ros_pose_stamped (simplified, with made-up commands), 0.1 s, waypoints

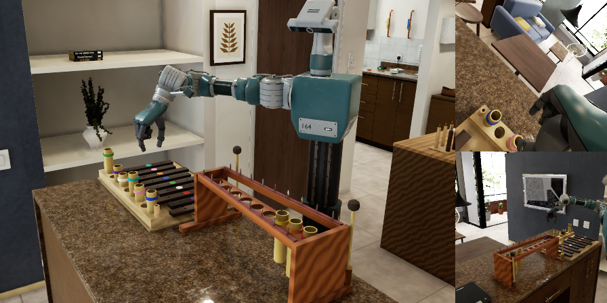R 482 -402 242, 0 0 -100, 96 -29 0, 28, tips 14 17 124, 15 76 125, 7 44 74, -10 40 66, -21 39 60. Base. Camera 1519 431 663, -83 -45 -32, -48 88 1
pose: {position: {x: 0.4818, y: -0.4019, z: 0.2420}, orientation: {x: 0.802, y: 0.598, z: 0.000, w: 0.001}}
gripper: {position: 0.0277}
thumb: {thumb_x: 0.0143, thumb_y: 0.0172, thumb_z: 0.1238}
index: {index_x: 0.0148, index_y: 0.0760, index_z: 0.1252}
middle: {middle_x: 0.0067, middle_y: 0.0438, middle_z: 0.0737}
ring: {ring_x: -0.0098, ring_y: 0.0401, ring_z: 0.0661}
little: {little_x: -0.0210, little_y: 0.0392, little_z: 0.0597}
base: {forward: 0.0000, left: 0.0000, turn_left: 0.000}

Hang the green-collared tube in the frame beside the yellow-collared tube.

pose: {position: {x: 0.4674, y: -0.4352, z: 0.2346}, orientation: {x: 0.799, y: 0.602, z: 0.000, w: 0.000}}
gripper: {position: 0.0275}
thumb: {thumb_x: 0.0144, thumb_y: 0.0170, thumb_z: 0.1238}
middle: {middle_x: 0.0067, middle_y: 0.0440, middle_z: 0.0733}
ring: {ring_x: -0.0099, ring_y: 0.0402, ring_z: 0.0659}
little: {little_x: -0.0207, little_y: 0.0392, little_z: 0.0597}
base: {forward: -0.0002, left: 0.0002, turn_left: 0.000}
